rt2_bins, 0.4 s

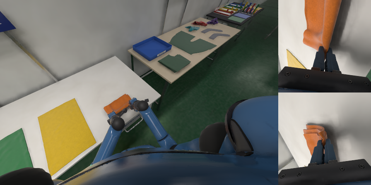R 500 -31 869, 57 29 -77, -69 -34 -64, 9. L 423 128 869, 58 28 -76, -69 -33 -65, 9. Base. Head -12 55. Camera 101 -15 1596, 56 -12 -82, -21 -98 0

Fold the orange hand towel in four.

0 104 118 116 132 119 128 240 104 118 116 133 120 128 239 128 128 128 128 128
